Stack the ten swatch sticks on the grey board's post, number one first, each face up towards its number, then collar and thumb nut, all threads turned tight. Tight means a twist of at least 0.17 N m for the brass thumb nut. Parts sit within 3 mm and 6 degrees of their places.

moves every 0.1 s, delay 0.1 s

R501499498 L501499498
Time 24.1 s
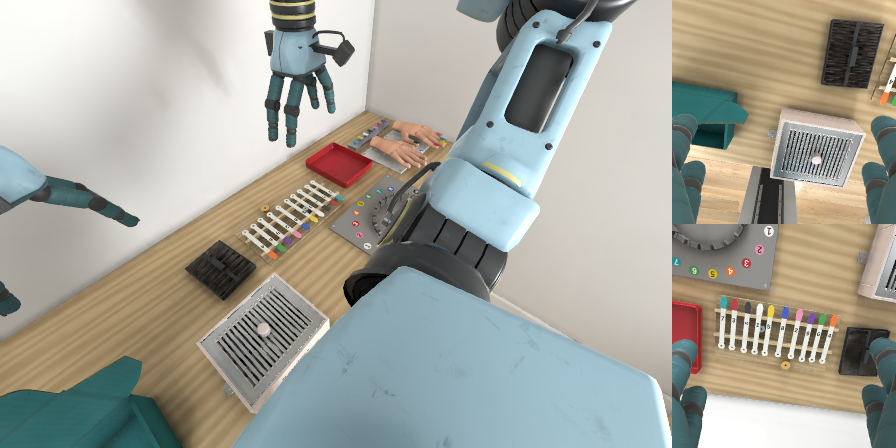C550 R486553362500600500450500413112t519434631i519566631m481566631r481434631e557509334 L420559296500600500549500587112t519566631i519434631m481434631r481566631e417516220 E440550

hold
hold
hold
L500500498
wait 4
Lt500499500i500501500m500501500r500499500
R499499498 L499500494500499500500t500488500i500512500m500512500r500488500
R497499497 L496501488500498500500
R494499494 L492503476500496500500t500489500i500511500m500511500r500489500
R490499491 L486504465500494500500t500489500i500511500m500511500r500489500
R486499488 L481506451500492500500t500489498i500511500m500511500r500489500
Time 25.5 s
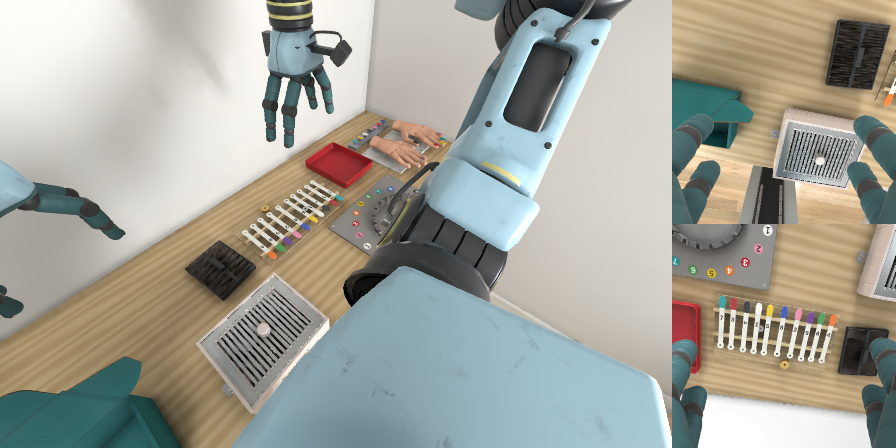C550 R485553361500600500450500413112t519434631i519566631m481566631r481434631e556508334 L418560290499600500546500589089t519552631i519447631m481447631r481553631e414516214 E440550

R483499487 L476507440500491500500t500489494i500511496m500511496r500489496
R482499486 L474509433500489500500t500488487i500511491m500511491r500489491
R481499485 L473509429500489500500t500484483i500514485m500514485r500486485
R481500485 L473509428500488500500t500486485i500515483m500515483r500485483e489507431
R481500486 L473509430499489500500t500490489i500512486m500512486r500488486e494509433
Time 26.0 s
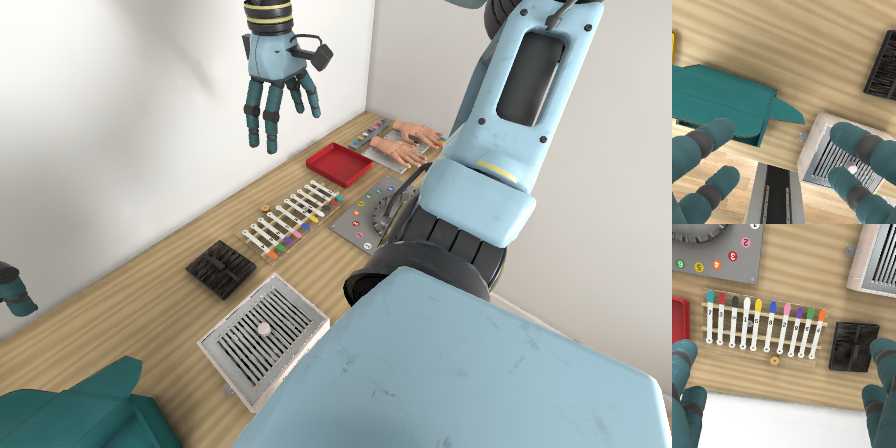C550 R478553357500600500450500413112t519434631i519566631m481566631r481434631e552505334 L409563269499600501535499594053t519533617i519464622m481464622r481537622e407517195 E440550

R483500487 L476508436499489500500t500491494i500509490m500509490r500491490e499509441
R486499488 L479507445499491500500t500491497i500508494m500508494r500492494
R489499491 L485505459499493500500t500489499i500509497m500509497r500491497
R493499494 L490504471t500495500i500510499m500510499r500490499
L495502484499497500500t500495500i500506499m500506499r500494499
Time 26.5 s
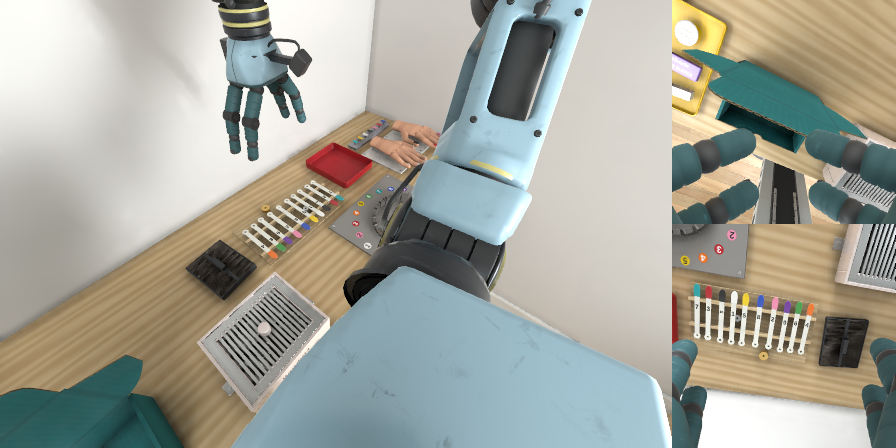C550 R472553353500600500450500413112t519434631i519566631m481566631r481434631e547502334 L400566247499600501523499597024t519518609i519478610m481478610r481522609e406520172 E440550

L498501492i500505500m500505500r500495500
Lt500498499i500502499m500502499r500498499
R501500499 Lt500496497i500507496m500507496r500493496
Lt500499499i500502499m500502499r500498499
Lt500497498i500505497m500505497r500495497
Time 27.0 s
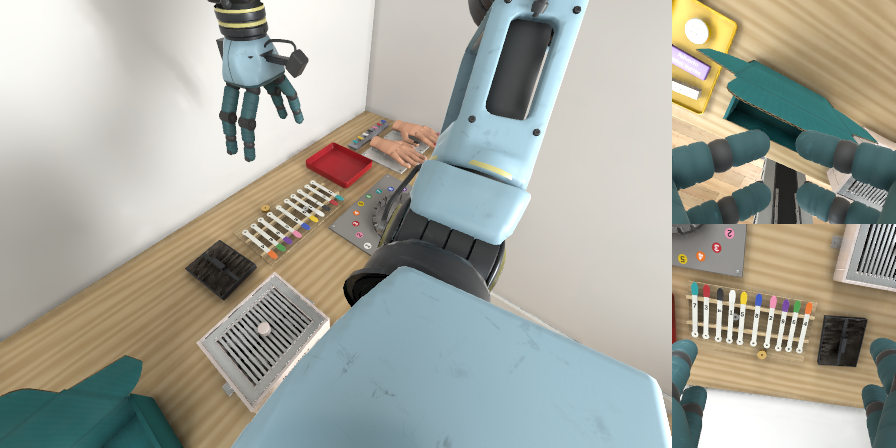C550 R471553352500600500450500413112t519434631i519566631m481566631r481434631e546502334 L399566244499600500521500598011t519513607i519486608m481486608r481514608e406522169 E440550

Lt500502502i500499502m500499502r500501502
hold
R501499498 L501499499t500502502
L501499498
hold
R502499498
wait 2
R501499499
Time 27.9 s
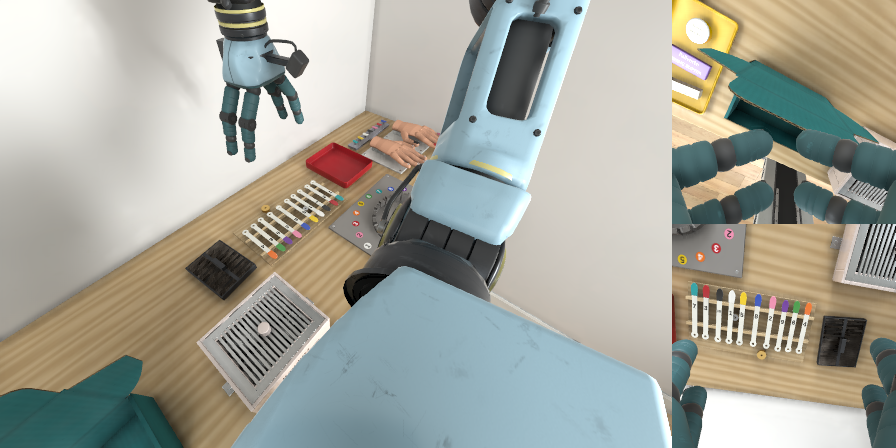C550 R472553352500600500450500413112t519434631i519566631m481566631r481434631e546502334 L399566244499600500521500598012t519514609i519486609m481486609r481514609e406522169 E440550

hold
B500498499
B500492494
B499483488
B498474481
B498465475
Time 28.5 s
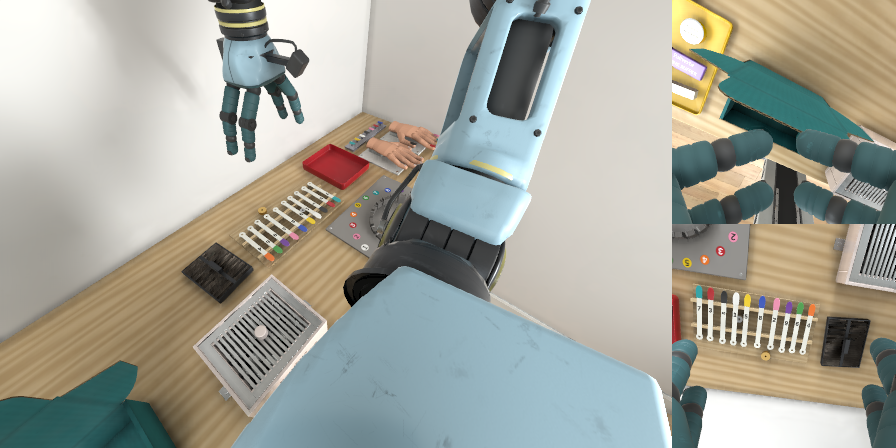C550 R472553352501600500450501413112t519434631i519566631m481566631r481434631e547502335 L400566245500600501521500598012t519514609i519486609m481486609r481514609e407522170 E440550

B498458469
B497451465
B496445461
B495441457
B495438454
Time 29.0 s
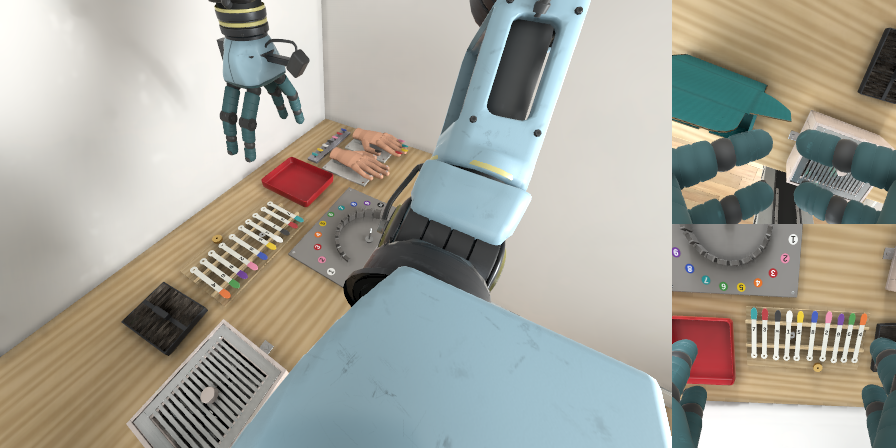C550 R472553352500600500450500413112t519434631i519566631m481566631r481434631e547502334 L400566244500600500521500598012t519514609i519486609m481486609r481514609e407522169 E440550

B495435453
B495434453
B495435453
B495437454
B496440456
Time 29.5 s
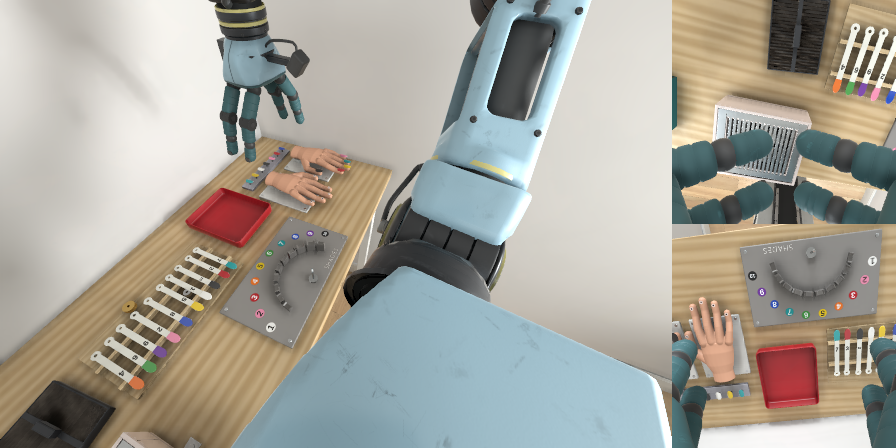C550 R472553352500600500450500413112t519434631i519566631m481566631r481434631e546502333 L400566244499600500521500598012t519514609i519486609m481486609r481514609e407522168 E440550

B496444459
B496449463
B497456468
B498464474
B499472480
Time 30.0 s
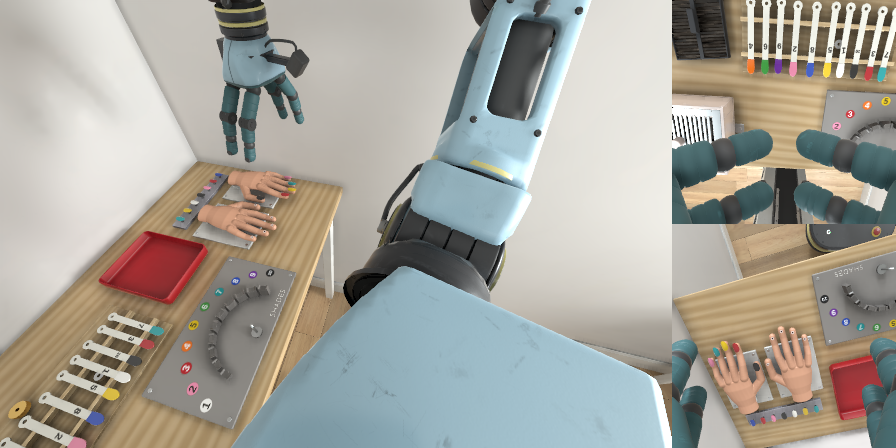C550 R472553352500600500450500413112t519434631i519566631m481566631r481434631e546501333 L399566244499600500521500598012t519514609i519486609m481486609r481514609e406522167 E440550

B499480486
B500489492
hold
hold
hold
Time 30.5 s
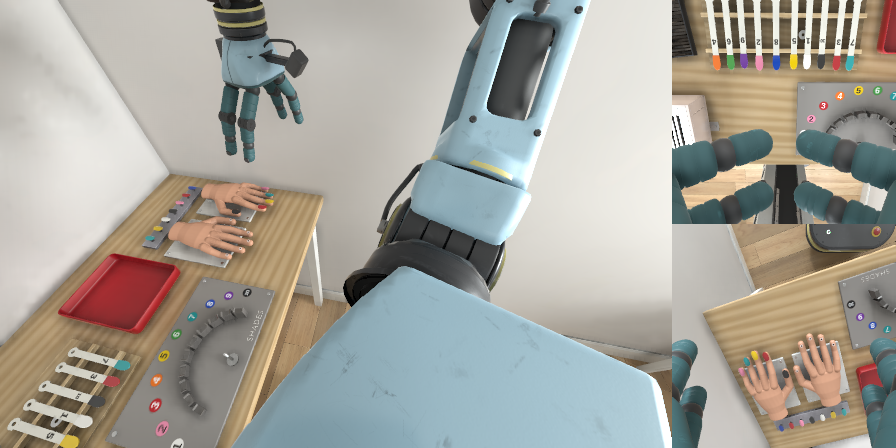C550 R471553352500600500450500413112t519434631i519566631m481566631r481434631e545501333 L399566244499600500521500598012t519514609i519486609m481486609r481514609e406522167 E440550

hold
hold
E502500
E516503
E542508
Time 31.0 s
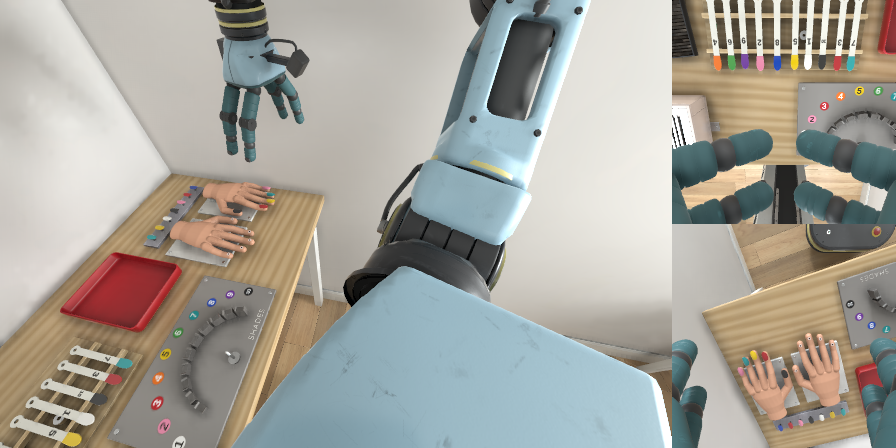C550 R472553352500600500450500413112t519434631i519566631m481566631r481434631e546502333 L399566245499600500521500598012t519514609i519486609m481486609r481514609e406522169 E440550

E575515
E608521
E633525
E647528
E649528
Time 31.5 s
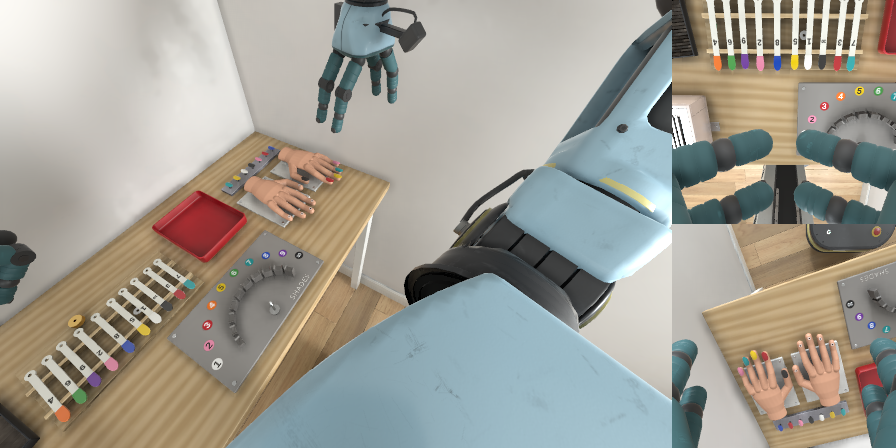C555 R528552354500600500416500445112t519434631i519566631m481566631r481434631e586500303 L415565291499600500563500578012t519514609i519486609m481486609r481514609e387520220 E467555

E639527
E617522
E585516
E549509
hold
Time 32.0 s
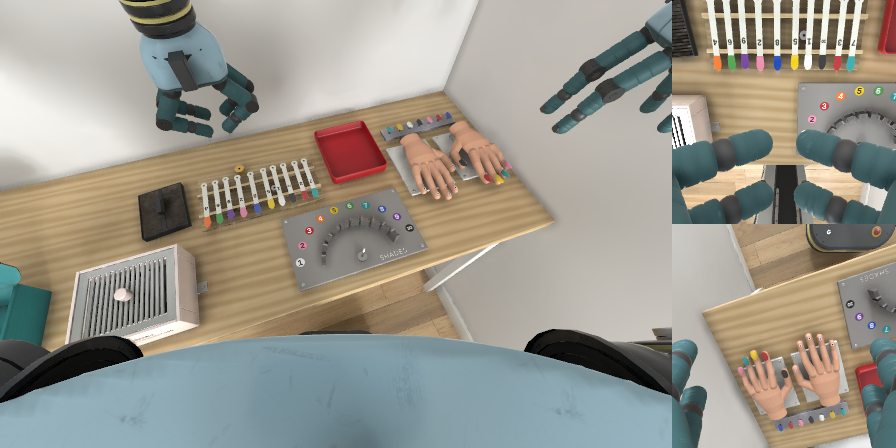C562 R590550319500600500400500503112t519434631i519566631m481566631r481434631e609499244 L461563332500600501596500528012t519514609i519486609m481486609r481514609e398519290 E502562

hold
hold
hold
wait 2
L500503505
L502508513
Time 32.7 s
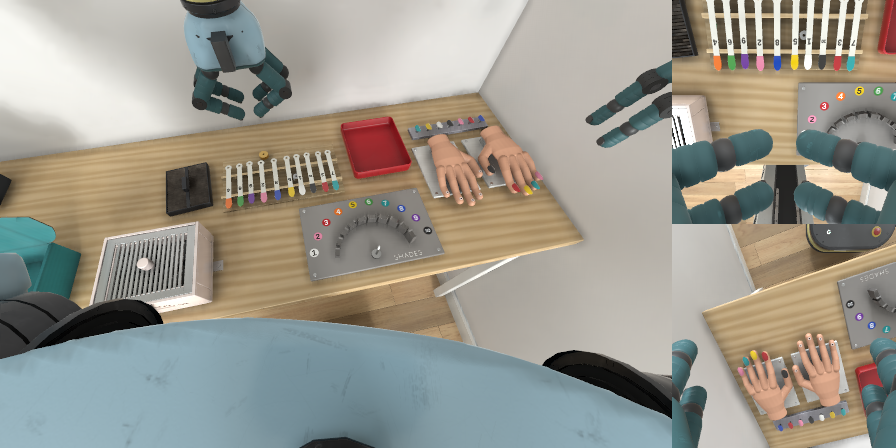C563 R596550312500600500401500511112t519434631i519566631m481566631r481434631e609499236 L469563335500600501598500520012t519514609i519486609m481486609r481514609e402519298 E506563

L505518528
L508527543
L511539557
L513551565
L512564561
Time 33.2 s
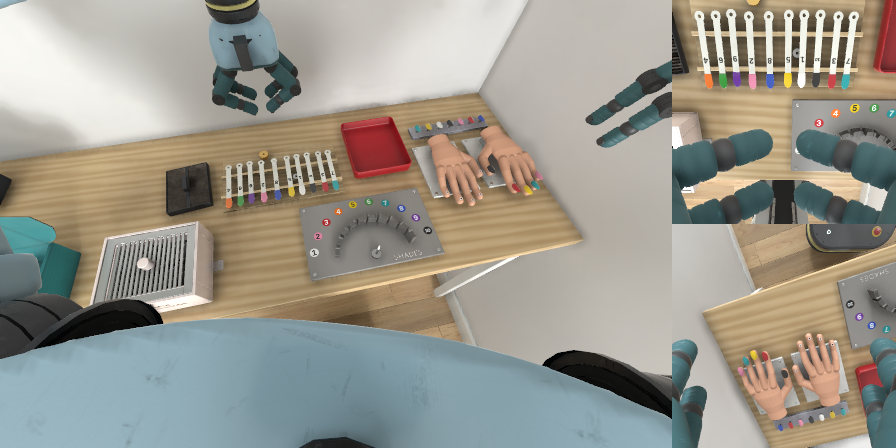C563 R596550312500600500401500511112t519434631i519566631m481566631r481434631e609499236 L471570347500600500598500520012t519514609i519486609m481486609r481514609e408521304 E506563

L510573550e532531524
L506579533e523532518
L502580518e515533513
L500576508e509532509
L499568502501500499500e507531507
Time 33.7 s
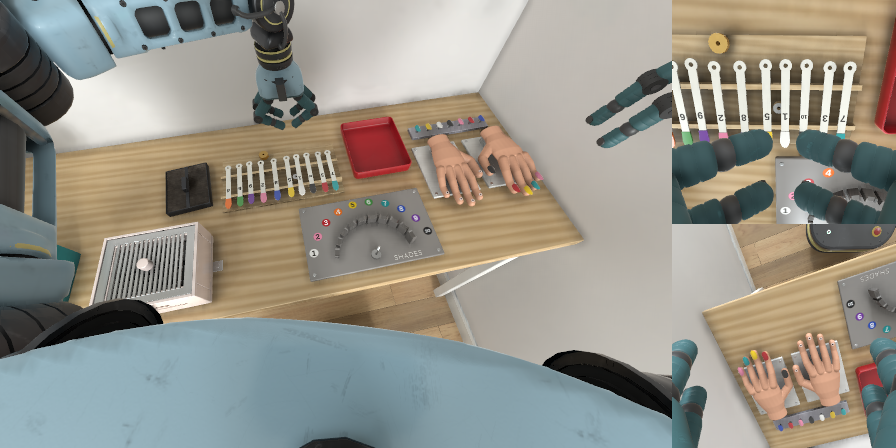C563 R596550311500600500401500511112t519434631i519566631m481566631r481434631e609499235 L475601365499600499598501520012t519514609i519486609m481486609r481514609e420536314 E506563

L499556500e506525505
L499546499
L500533498
L500522498
L499512498
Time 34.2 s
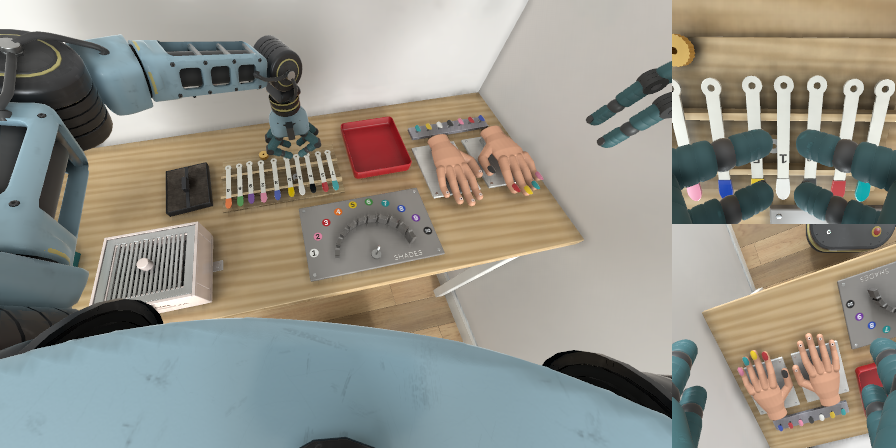C563 R596550311500600500401500511112t519434631i519566631m481566631r481434631e609499236 L475620366500600500598500520012t519514609i519486609m481486609r481514609e422542315 E506563

L499505499
L499501499500500500500
hold
hold
hold
L500501498
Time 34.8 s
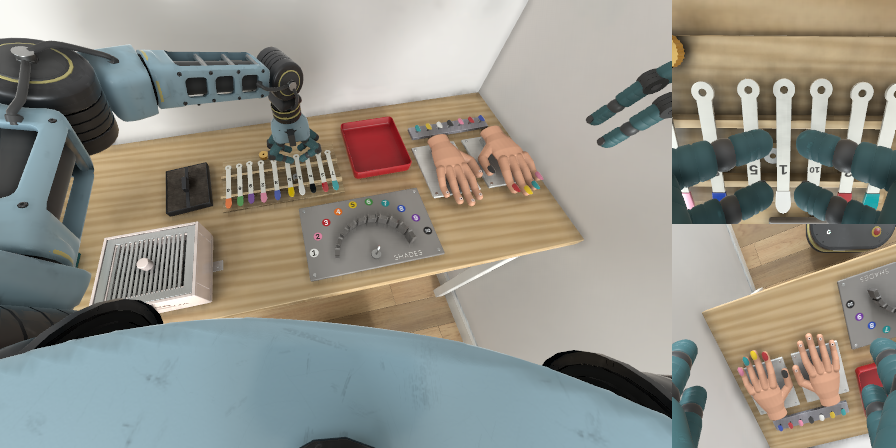C563 R596550311500600500401500511112t519434631i519566631m481566631r481434631e609499236 L475623366500600500598500520012t519514609i519486609m481486609r481514609e422544315 E506563

L500504497
L500508496
L500512494
L501517493
L500520494
L500521495
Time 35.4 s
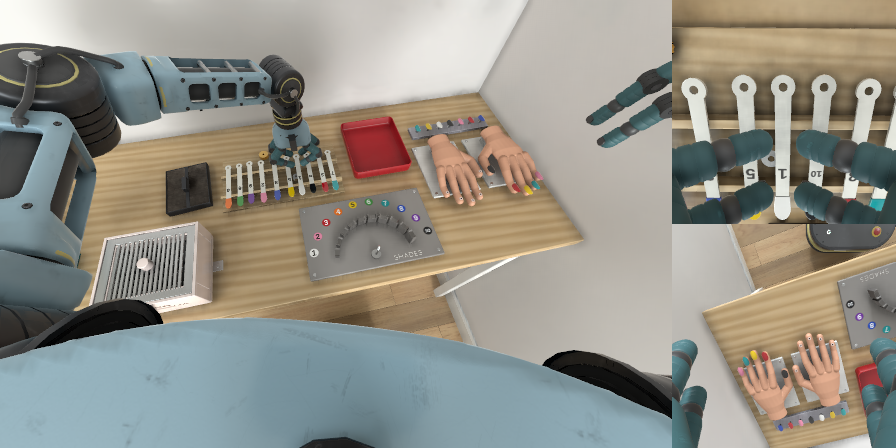C563 R596550311500600500401500511112t519434631i519566631m481566631r481434631e609499236 L475626365500600500598500520012t519514609i519486609m481486609r481514609e422545315 E506563

L500519497
L500514497
L500509499
L499505499
hold
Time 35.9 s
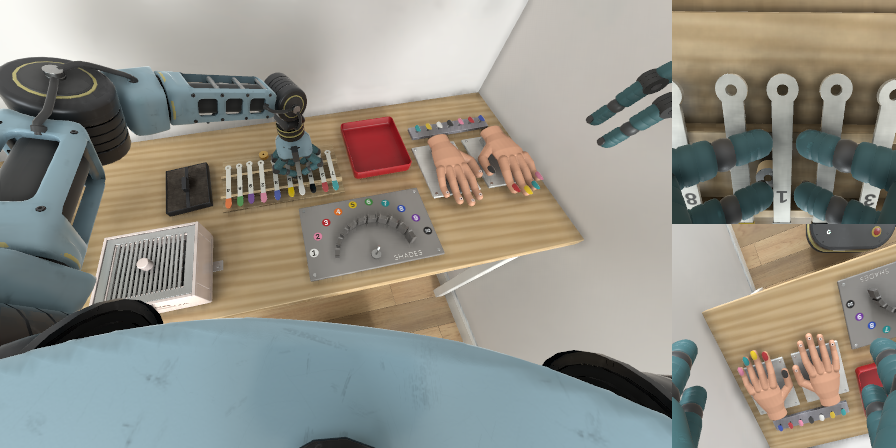C563 R596550311500600500401500511112t519434631i519566631m481566631r481434631e609499236 L476633364500600500598500520012t519514609i519486609m481486609r481514609e423549315 E506563

hold
hold
Lt500495500i500504500m500505500r500495500
hold
Li500504501
L499501499t500496501i500504501m500505500r500495500
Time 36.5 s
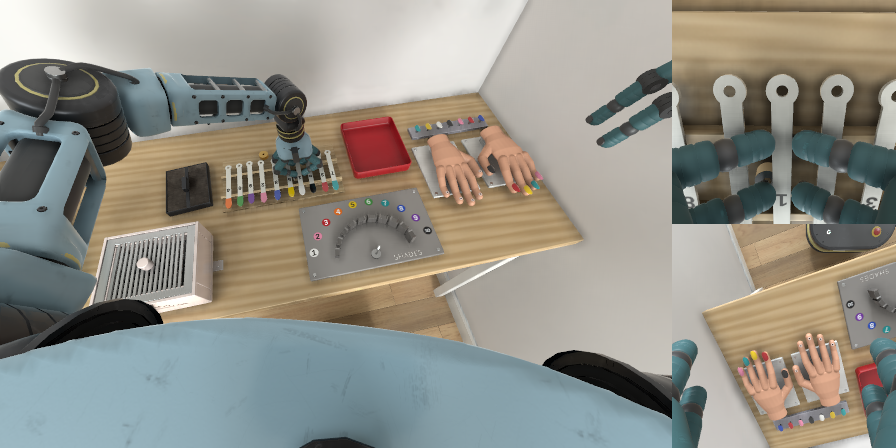C563 R596550312500600500401500511112t519434631i519566631m481566631r481434631e609499236 L475633364500600500598500520006t519511608i519488608m481489609r481512609e423549316 E506563

Lt500501501i500500501m500501500r500499500
Lt500500499i500501499m500502498r500498498
L499501499t500498498i500504497m500504497r500496497
L499498499
L499493499i500503498
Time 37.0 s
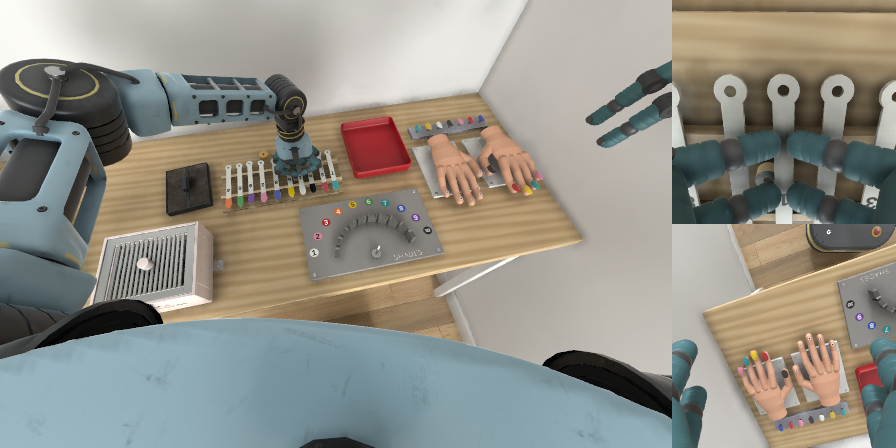C563 R596550312500600500401500511112t519434631i519566631m481566631r481434631e609499236 L476633364500600500598500520003t519509608i519490608m481491608r481509608e423549316 E506563

L500483498500501500500
L502473495500503500500
L508466487500511500500
L514463478500520500500
L525468464500534500500
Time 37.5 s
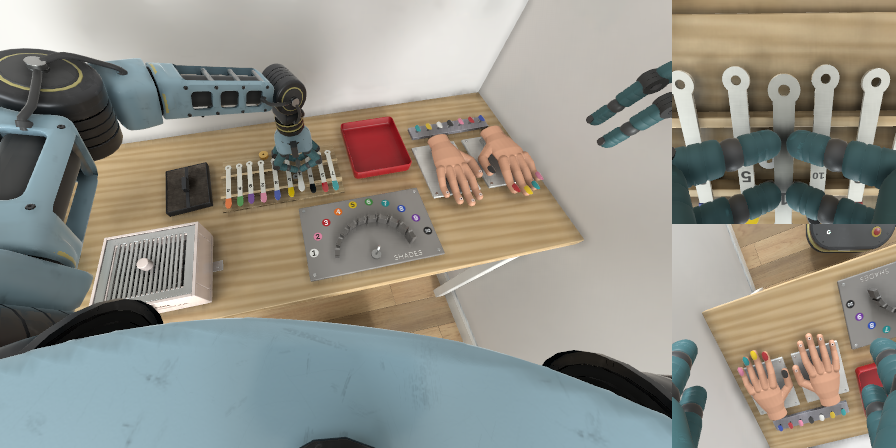C563 R596550311500600500401500511112t519434631i519566631m481566631r481434631e609499236 L476627362500600500599500517003t519509608i519490608m481491609r481509609e422546315 E506563

L535474451500547500500
L543484439500558500500e510486502
L548491431499566500500
L551496427499570500500
L551499426499571500500
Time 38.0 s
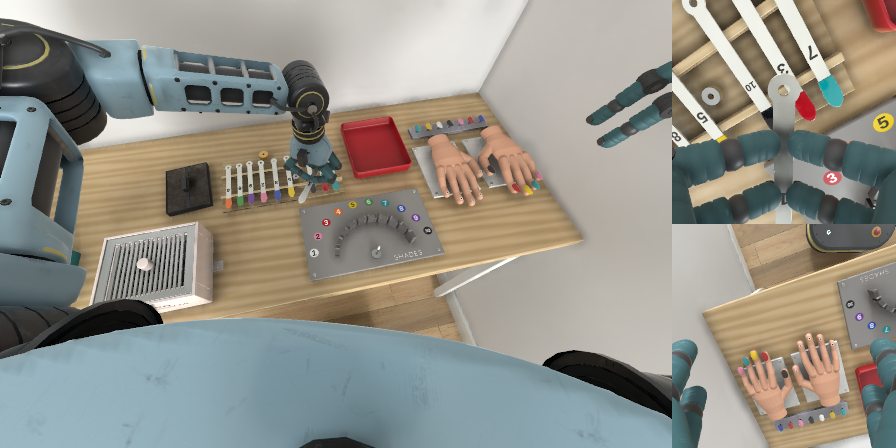C563 R596550311500600500401500511112t519434631i519566631m481566631r481434631e609499236 L490618344500600501590501457003t519509608i519490608m481491609r481509609e423539315 E506563

L550501428499569500500
L547504432499564499500
L539508442499554499500
L530511454499543499500
L519510470499528499500
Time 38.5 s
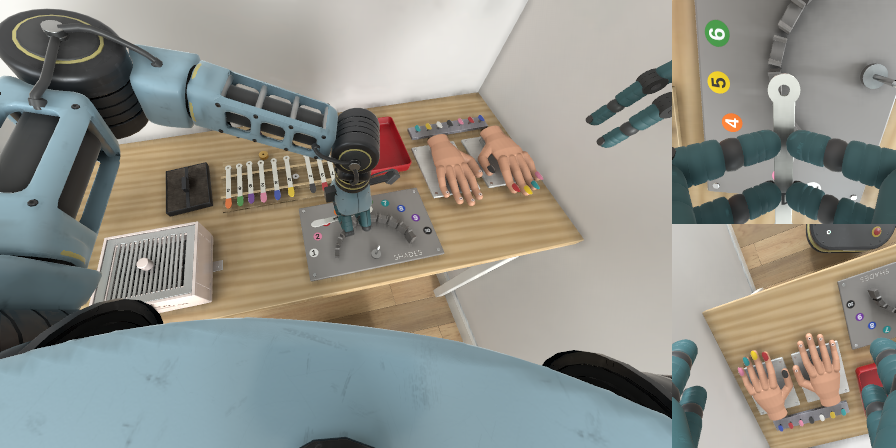C563 R596550312500600500401500511112t519434631i519566631m481566631r481434631e609499236 L508618318499600501523501403003t519509608i519490608m481491609r481509609e436540318 E506563

L511508482499516499500
hold
L501503496500503500500
hold
hold
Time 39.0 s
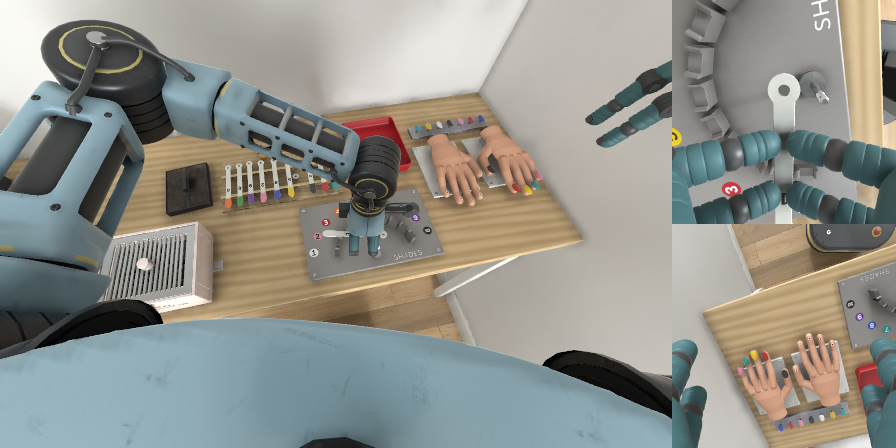C563 R596550312500600500401500511112t519434631i519566631m481566631r481434631e609499236 L514622310500600500497500400003t519509608i519490608m481491609r481509609e442542318 E506563

hold
L499499497
L498499495
L496499492
L495500489
